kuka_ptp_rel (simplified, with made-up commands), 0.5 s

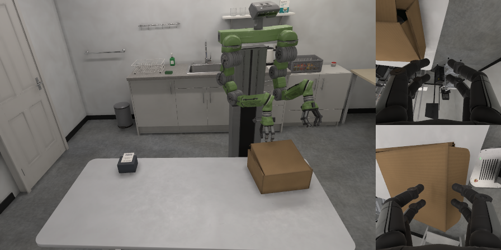R joints -24 -25 60 77 131 124 -20, 459 -58 237, 22 -1 -98, -98 2 -22, 55, tips 19 -36 147, 18 35 147, -18 35 147, -18 -36 147. L joints 6 -27 42 112 42 -114 -57, 485 224 315, 55 -1 -84, 0 100 -1, 35, tips 18 25 147, 18 -25 147, -18 -25 146, -18 25 147. Torso joints 839. Base. Camera 1771 -675 1102, -88 7 -47, 12 99 -6

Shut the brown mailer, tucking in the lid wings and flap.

R: PTP_REL {A1 1.39, A2 2.19, A3 8.76, A4 -5.47, A5 -6.60, A6 11.22, A7 -9.05}
R: GRIP(56.0)
L: GRIP(35.1)
